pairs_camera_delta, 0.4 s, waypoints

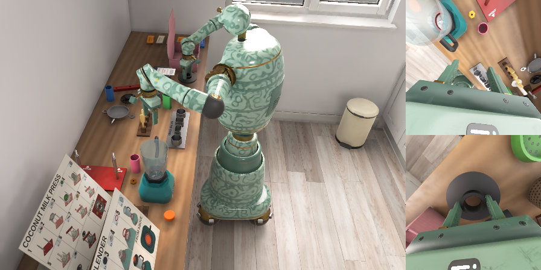R -98 -379 2259, -4 75 66, -48 57 -67, 54. L -225 -78 1543, -4 75 66, -60 -55 58, 66. Base. Camera 1285, 4 -75 -66

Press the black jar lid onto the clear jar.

R: position x=-19 y=-91 z=-113 rotation rx=-0.5 ry=-0.1 rz=+0.1 grip=-10 | L: position x=+0 y=+0 z=+0 | base forward=+0 left=+0 turn_left=+0.0
